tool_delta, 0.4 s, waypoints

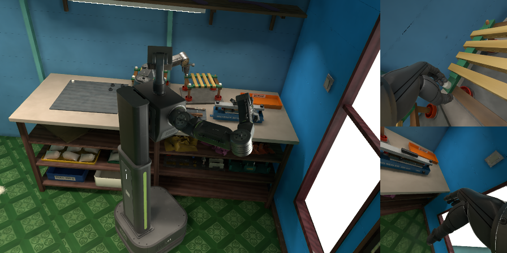R 401 908 1313, 0 100 0, 78 0 63, 81, tips 13 -10 103, 18 89 104, 3 90 105, -11 90 102, -24 88 86. L 55 1011 2062, 2 100 3, -21 3 -98, 28, tips 12 -19 105, 17 -60 106, 4 -59 105, -10 -60 102, -23 -62 92. Base. Camera 1184, 5 59 80, 100 -8 0

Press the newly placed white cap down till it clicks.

R502503500500500500500 L498484497496499500503t500500500i500498501m500496502r500500500l500500500 B500500500
